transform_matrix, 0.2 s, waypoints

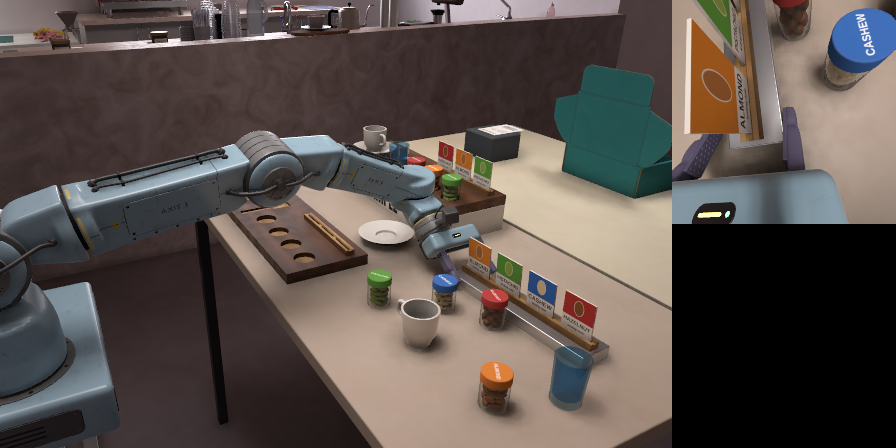R 777 -90 20, 3 -78 -62, -100 -4 0, 72. Base. Camera 179 -799 542, 40 81 -42, 89 -45 0
matrix: 0.027 -0.999 0.030 0.777 -0.620 -0.041 -0.784 -0.090 0.784 0.002 -0.621 0.020; gripper: 0.072
base: 0.000 0.000 0.000

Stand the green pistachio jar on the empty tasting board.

matrix: 0.026 -0.999 0.031 0.772 -0.620 -0.040 -0.784 -0.090 0.784 0.001 -0.620 0.049
